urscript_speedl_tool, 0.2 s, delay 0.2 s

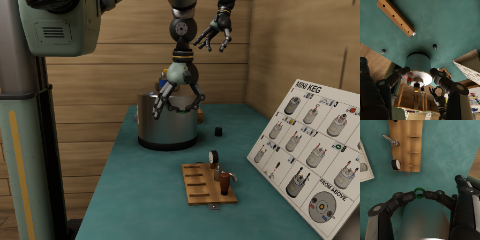R 7 209 818, -1 100 0, -98 -1 -21, 17, tips 0 -19 129, 23 79 145, 0 15 131, -23 79 144. L 158 41 1297, -23 93 -27, 76 0 -65, 41, tips 0 30 145, 23 -103 129, 0 -28 146, -23 -102 130. Base. Camera 388, 0 28 96, 100 0 0

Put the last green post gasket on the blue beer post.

speedl(in_tool([-0.167, 0.040, -0.140, 0.03, 0.02, 0.12]), a=5) # right
rq_move(250) # right
set_thumb([0.000, 0.000, 0.000]) # right
set_index([0.000, 0.000, 0.000]) # right
set_middle([0.000, 0.000, 0.000]) # right
set_ring([0.000, 0.000, 0.000]) # right
speedl(in_tool([0.001, -0.002, 0.000, 0.00, 0.00, 0.00]), a=5) # left
rq_move(172) # left
set_thumb([0.000, 0.000, 0.000]) # left
set_index([0.000, 0.000, 0.000]) # left
set_middle([0.000, 0.000, 0.000]) # left
set_ring([0.000, 0.000, 0.000]) # left
set_base([0.000, 0.000, 0.00])
